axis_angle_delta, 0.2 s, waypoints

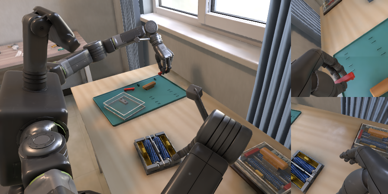R 445 -330 165, -32 54 -78, 95 15 -28, 96, tips 15 -12 123, 21 106 124, 4 106 125, -13 107 122, -28 104 102. L 674 267 95, 1 0 -100, -17 99 0, 7, tips 15 -35 124, 24 -57 126, 6 -58 125, -10 -41 57, -21 -41 52. Base. Camera 199 -673 600, 30 79 -53, 91 -41 -9

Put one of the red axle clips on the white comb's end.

right position: 0.0 -0.1 -0.1
left position: -6.4 -8.8 1.0; rotation: -0.03 0.20 0.98 1.2; gripper: 0.0; thumb: 0.1 -1.4 -0.5; index: -0.2 0.8 -0.3; middle: 0.0 0.5 -0.2; ring: -0.1 -0.3 -0.1; little: 0.0 -0.1 -0.1
base: 0.0 0.0 0.0
